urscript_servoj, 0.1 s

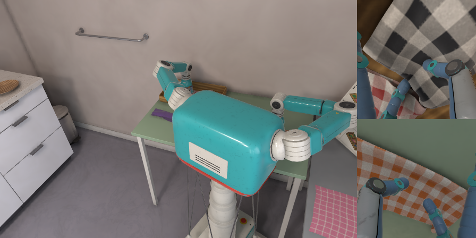R joints 84 38 -82 115 83 -81 5, 364 -81 81, 3 0 -100, 2 100 0, 32, tips 0 -23 123, 94 0 110, 0 22 123, -96 0 108. L joints 66 78 -90 62 106 -66 -81, 468 610 28, -1 4 -100, -24 97 5, 28, tips 0 21 123, 92 0 112, 0 -21 123, -92 0 112. Torso joints 423. Base. Camera -739 -462 1095, 56 55 -62, 64 -76 -9
servoj([1.4585, 0.6628, -1.4291, 2.0055, 1.4401, -1.4114, 0.0891]) # right
rq_move(191) # right
set_thumb([0.000, -0.023, 0.123]) # right
set_index([0.094, 0.000, 0.110]) # right
set_middle([0.000, 0.022, 0.123]) # right
set_ring([-0.096, 0.000, 0.108]) # right
servoj([1.1594, 1.3578, -1.5748, 1.0848, 1.8422, -1.1437, -1.4072]) # left
rq_move(199) # left
set_thumb([0.000, 0.021, 0.123]) # left
set_index([0.092, 0.000, 0.112]) # left
set_middle([0.000, -0.021, 0.123]) # left
set_ring([-0.092, 0.000, 0.112]) # left
set_torso([0.423])
set_base([0.000, 0.000, 0.0000])

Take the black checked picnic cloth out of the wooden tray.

rq_move(190) # right
set_index([0.096, 0.000, 0.108]) # right
set_middle([0.000, 0.023, 0.123]) # right
servoj([1.1547, 1.3510, -1.5733, 1.0757, 1.8432, -1.1410, -1.4110]) # left
rq_move(198) # left
set_thumb([0.000, 0.022, 0.123]) # left
set_index([0.096, 0.000, 0.108]) # left
set_ring([-0.096, 0.000, 0.109]) # left
